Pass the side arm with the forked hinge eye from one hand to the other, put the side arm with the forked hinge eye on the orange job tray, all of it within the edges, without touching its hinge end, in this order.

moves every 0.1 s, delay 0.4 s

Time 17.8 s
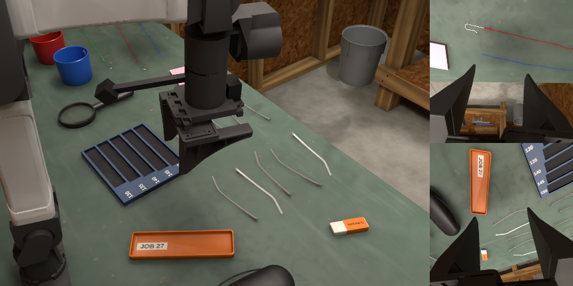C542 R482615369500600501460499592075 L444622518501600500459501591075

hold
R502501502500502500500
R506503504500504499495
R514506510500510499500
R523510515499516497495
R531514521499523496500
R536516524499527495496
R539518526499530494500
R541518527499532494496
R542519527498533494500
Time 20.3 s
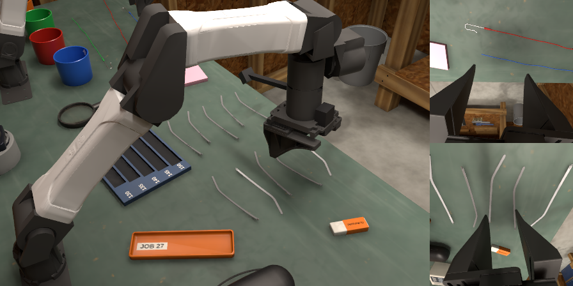C542 R527641401512599490565500576041 L444622518501600500459501591075

R502502499499502499495
R509505501499499495500
R515509503500497491494
R518514504500495488500
R518516505501494486500
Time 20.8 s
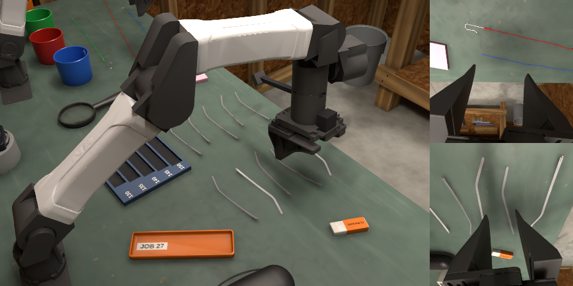C542 R529643403512599489572499570036 L444622518501600500459501591075

R514517503501495488500
R509516502500496492500
R506511501500498495500
R504507500500499497497
hold
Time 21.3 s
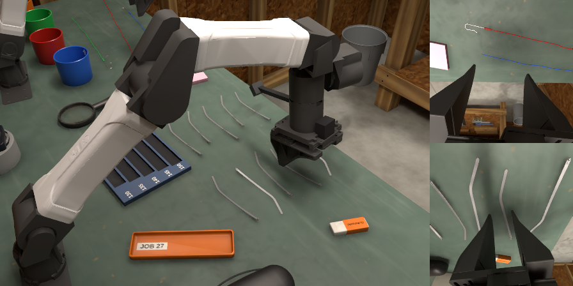C542 R530649403518598488569496573030 L444622518501600500459501591075

R504505500
hold
hold
hold
hold
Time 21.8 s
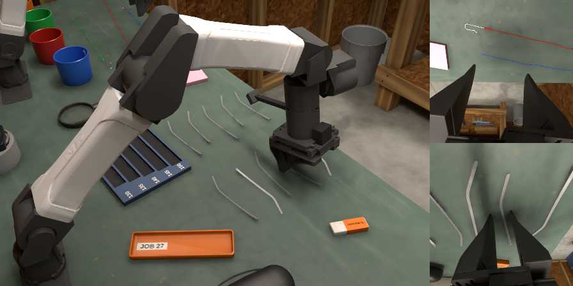C542 R530652402521597489568494574027 L444622518501600500459501591075

R504504501500499498473
hold
hold
R506504502500500498500
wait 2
R505499502
R504492503500499498500
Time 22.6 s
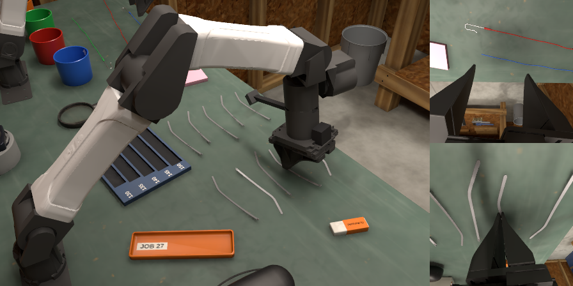C542 R530652402521597488567495574002 L444622518501600500459501591075

R498482508500497498500
R489472514499494499500
R474468523498489501500
R461468531497484501500
R450475538496479502500
R444484541496477502500
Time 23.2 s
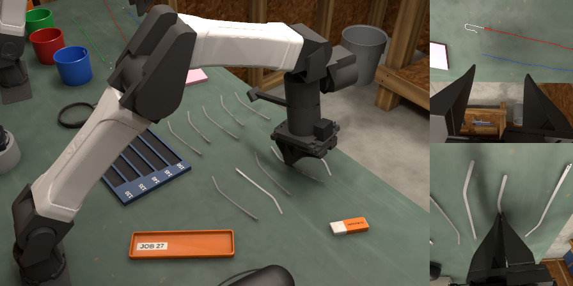C542 R531648405523597490566492575002 L444622518501600500459501591075

R443492543495475502500
R444496544496475501500
R445498546496475500500
R446499546496475500500
R447499546496475499500
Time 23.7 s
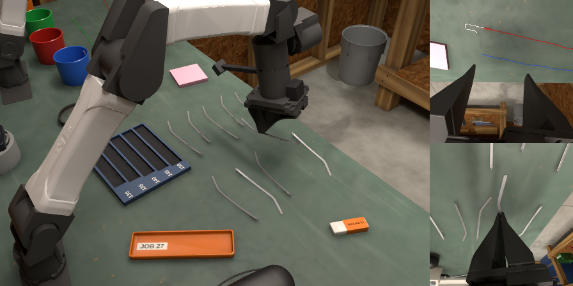C542 R514640421524597494546494589002 L444622518501600500459501591075

R447500547496475499500
R447503545496475500500
R448505544495476500500
R452510540495477500500
R457515534495480500500
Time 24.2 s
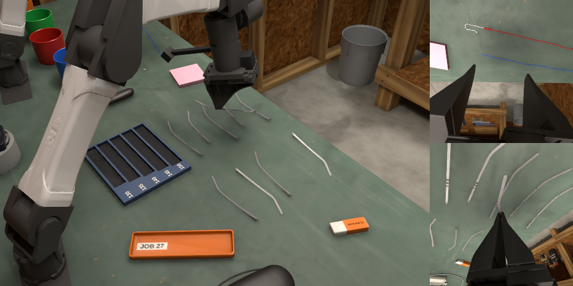C542 R492639441526597500515496599002 L444622518501600500459501591075

R466522525495483500500
R475525518496487500500
R485525511497491500500
R492522508498494499500
R498518506
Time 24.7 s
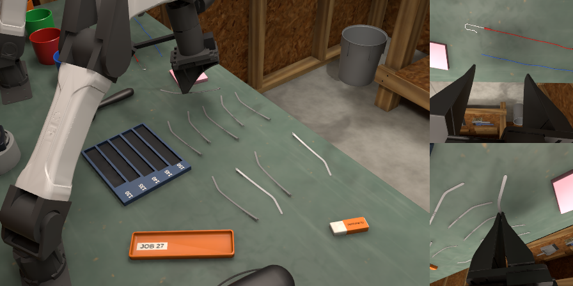C542 R475642457525597504490498599002 L444622518501600500459501591075

R501513504
R502509503
hold
hold
R503503500500499499500
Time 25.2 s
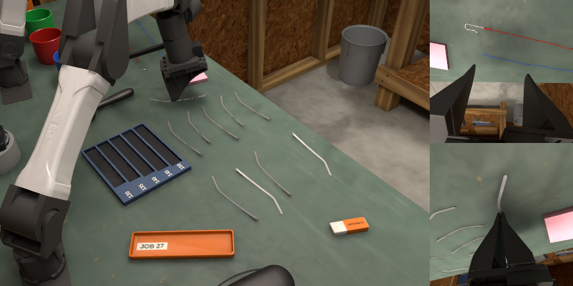C542 R469650461524597503480502598002 L444622518501600500459501591075

hold
R502502500
hold
R501502500500499499515
R502502500
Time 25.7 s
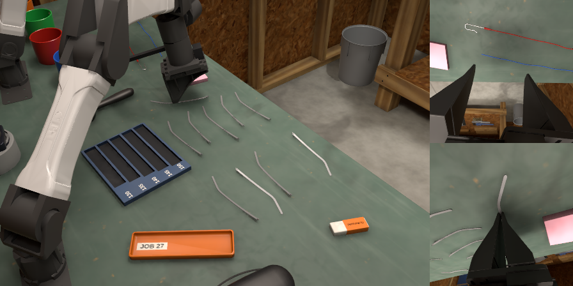C542 R469651461524597504480501598002 L444622518501600500459501591075

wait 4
R501497504 L502501496
R501490504 L504502491500501499493
R501481503504499500500 L508505482501502499500
R500474498506499502503 L512507472501503498494
R498472492511499504500 L518509462502504496500
R497471490517498505504 L521510456502504495493
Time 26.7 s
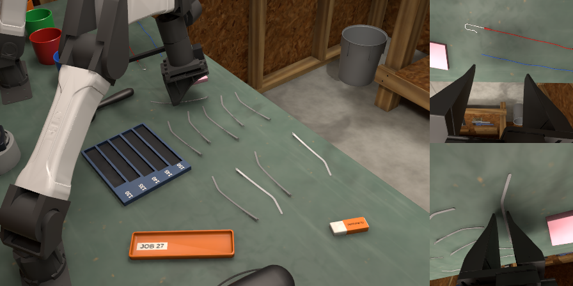C542 R469650460525597503480503598017 L444622518501600499460501591075

R498475491524496506500 L524511452502504494500
R498477497529495506506 L526512451502503493494
R499478502533493505500 L527512450502503493500
R500476506535492505500 L528513450502503493493
R500474507536491504500 L528514450503503493500
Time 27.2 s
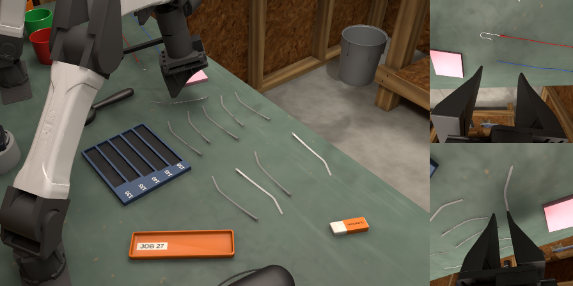C542 R469642456522597510481494598017 L448625505502600500467501594055

R499472507536490503503 L527515450503503494494
R498471506536489502500 L527515450503503494500
R498470504536488502500 L527516451502503494495
R497468503536487501500 L527519453502503494500
R497467502536486500504 L526522456502503494500
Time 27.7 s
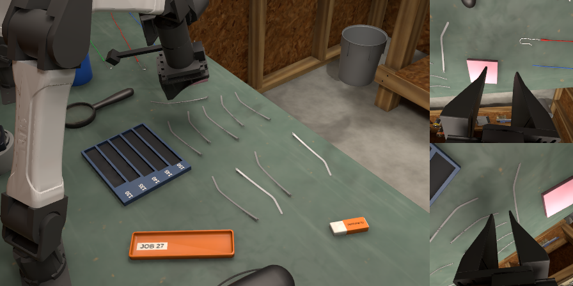C542 R469636449514590540479463591026 L457630485508600500476501597036

R496465500535486499500 L523524461502502495500
R496465498535485498500 L521524466501501495497
R496463496534484497500 L517521475501500495500
R495463494534483495503 L514516482501500496500
R494462492533482494500 L511510490
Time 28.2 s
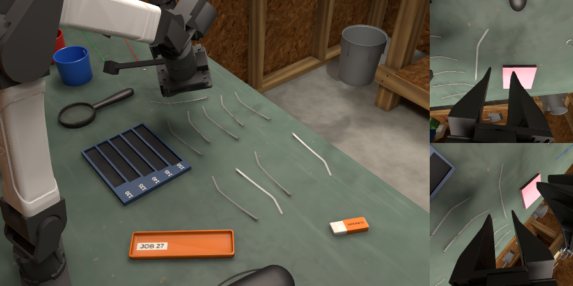C542 R469629445507571570474433570030 L465637466513599502484500599031

R493462491533481493500
R493461489532481492500
R492461487532480490504
R491460485531480489500
R491460483530480489500
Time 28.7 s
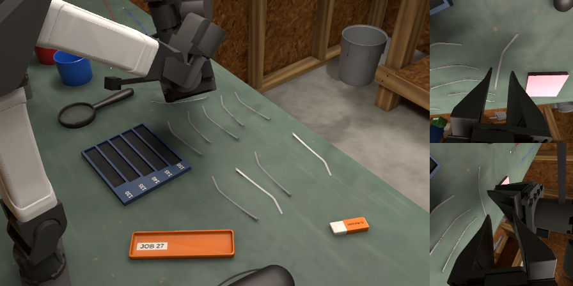C542 R469621441497543590467415540033 L469643458516599502486500599028

R491462482528481489500
R491466483525482489500
R491470485520484489500
R491475488516487490503
R492481491511490492500
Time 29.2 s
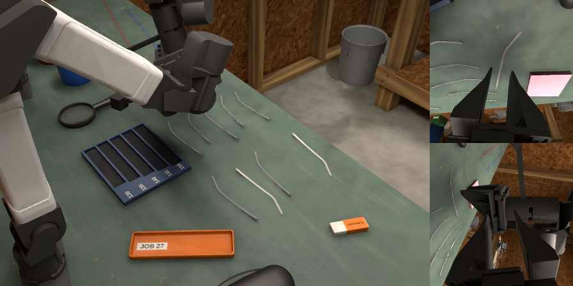C542 R468612436484517597457410508037 L469643458516599502486500599028

hold
hold
R496496497
hold
hold
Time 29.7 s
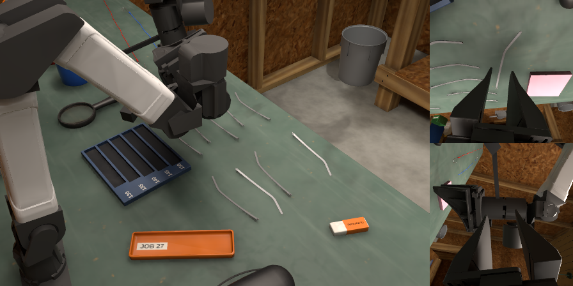C542 R467604431469497595450416481040 L469643458516599502486500599028

hold
hold
L506507499499498499500
L509513498499498498500
L511520499498497499500
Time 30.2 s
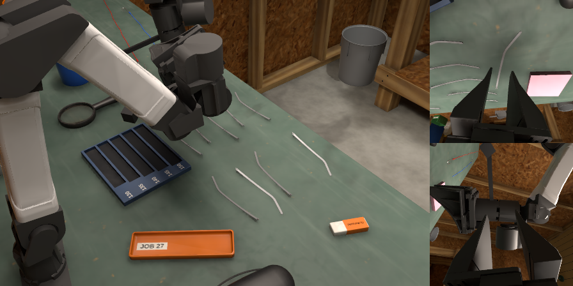C542 R466602431467495594448418478040 L469643458516599502486500599028

L512524499498497499500
L510524500498497500500
L507521500
L503516500499498500500
L501511500499499500500
L500507499
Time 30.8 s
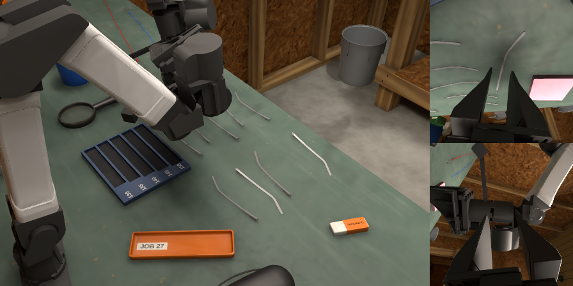C542 R466602431467495594448418478040 L471648458516599502484500599028

L501505499499499500500
hold
hold
L501505499499499500472
hold
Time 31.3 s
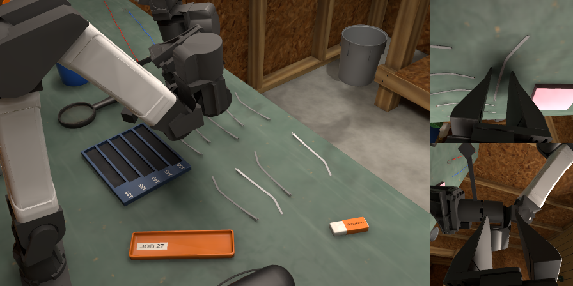C542 R466602431467495594448418478040 L472653458516599502483501599028

hold
hold
hold
hold
L501499497
R499500500499499501500 L501493497
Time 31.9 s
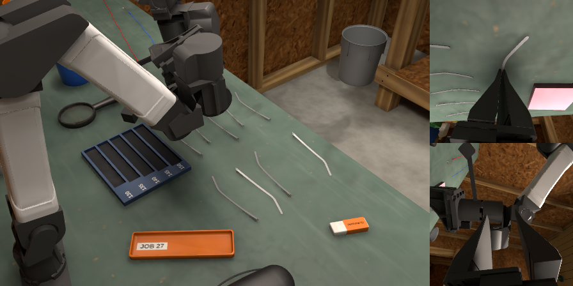C542 R466602431467495594448418478040 L472653459515599502483501599003

R500501500499500502500 L500483496497499500500
R500501500498500503500 L498473496494499499500
R501502500498500505500 L494466494488498499500
R501502501497500507500 L491463492483498497500
R502503502496501508500 L490464489478498496500
R503502502496501509500 L490467486474498496500
R504502503495502510500 L493468484471498494500
R505503503495502512500 L496468482470497492500
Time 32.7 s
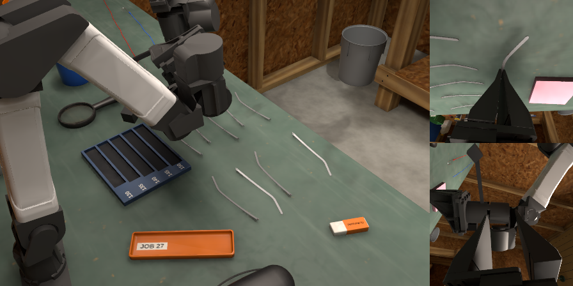C542 R466603431467495594449417478040 L473645458518598497482506598003

R505503504494503512500 L497469481470496491500
R505504504494503513500 L499470481470495490500
R505504504494503513500 L501473481470494489500
R505504504494503513500 L502474482471493488500
R505504504494503513500 L503474482471493487500
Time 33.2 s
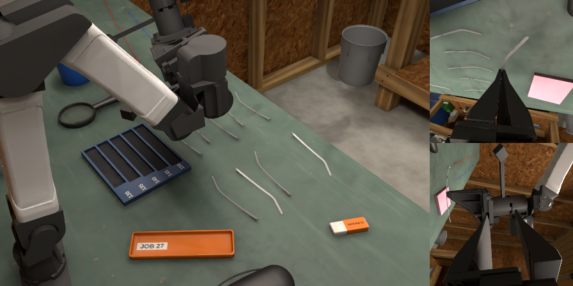C542 R467603431468496595457412482040 L468634456523593472479533592003

R505504504494503513500 L505473483471493487500
R506504504494503513500 L505472483470493486500
R506504504494503514500 L505470484470494486500
R506504504494503513500 L505469484469495486500
R505504504494503513500 L505467485469497486500
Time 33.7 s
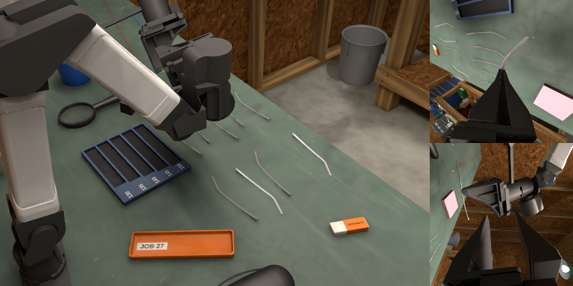C542 R468604432470498595467406488040 L464628453535578448477561575003

R505504504494503513500 L504465485469498486500
R505504504493503513500 L503463486470500486500
R505504504494503513500 L501462487470501486500
R505504504494502513500 L500461488471502486500
R505504503494502512500 L498461489472504487500
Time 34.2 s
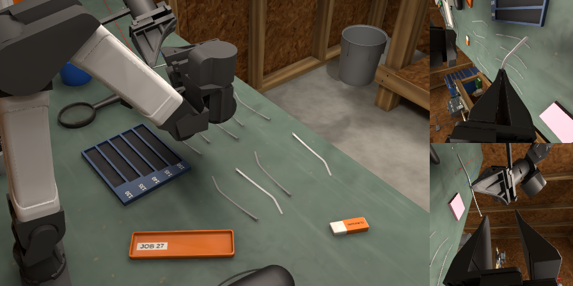C542 R469606433473500596479402494040 L463623449548554430479584550003

R504503503495502511500 L497461490474505487500
R504503502495502509500 L496463491476505487500
R503504502496502508500 L494465492478505488500
L494468493482505489500
R503503502497502506500 L494472495487504490500
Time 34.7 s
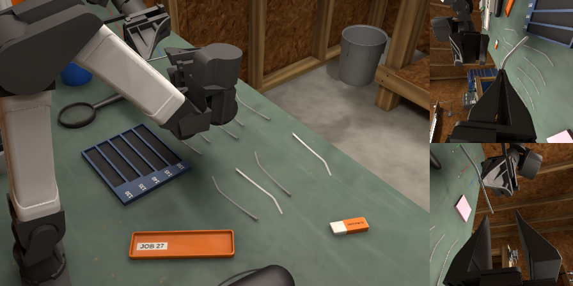C542 R470607434474502597491400500040 L462615445552524418487597520003

R502502501 L495478497491503492500
hold
L497491499
hold
hold
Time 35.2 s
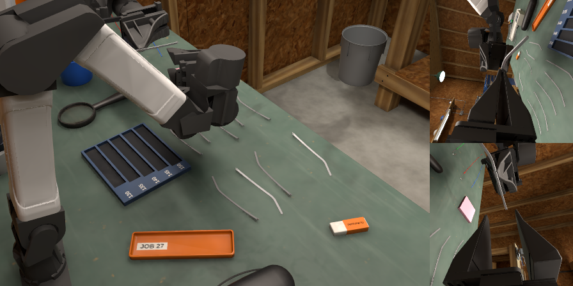C542 R471607434475504597497400503040 L461608442550502414496600499003

L498498499499501499500
hold
hold
R500497504501502498500
R498492508503502495500
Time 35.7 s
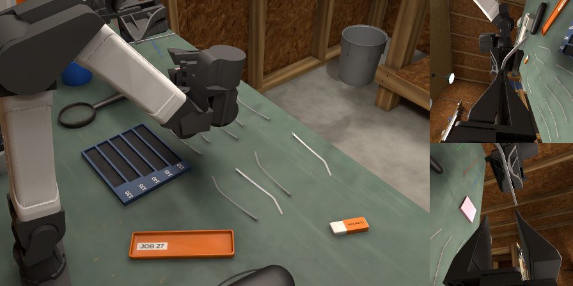C542 R471607434475504597499400504040 L460605442549497413500600496003

R492487512505502492500 L499500500
R487483515507502490496
R482482517508502490500
R481484518507501491493
R484487519
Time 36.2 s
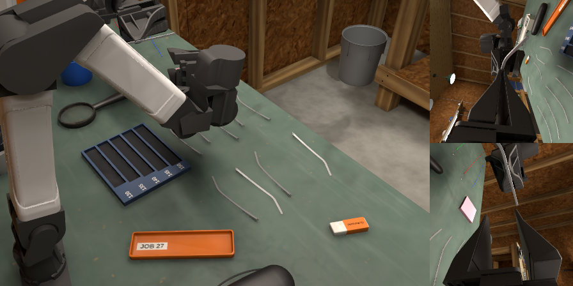C542 R470607435475504597498400504040 L460605442549496413500600496003

R488490520504501496500
R492494517502500498500
R496495514
hold
R501499505501501500497
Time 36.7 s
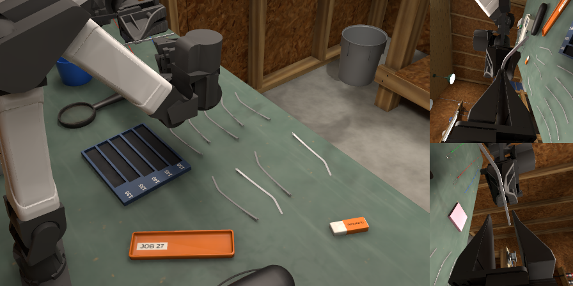C542 R462602442474500597488401497032 L460605442549496413500600496003

R502500503500501500497
hold
hold
hold
hold
